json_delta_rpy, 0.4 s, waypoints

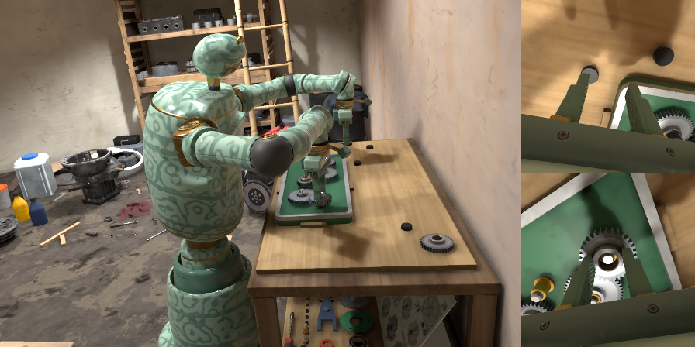R 427 -174 81, -1 0 -100, -26 -97 0, 34. L 524 279 89, 0 -1 -100, -4 -100 1, 44. Base. Camera 471 -1356 617, -16 92 -36, 99 13 -11

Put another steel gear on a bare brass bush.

{"right": {"position": {"x": -0.7, "y": -0.4, "z": -24.5}, "rotation": {"roll": 0.0, "pitch": -0.3, "yaw": -0.1}, "grip": 0.44}, "left": {"position": {"x": 71.8, "y": 68.4, "z": -11.4}, "rotation": {"roll": 0.3, "pitch": -0.5, "yaw": 1.6}}, "base": {"forward": -0.1, "left": 0.0, "turn_left": 0.0}}
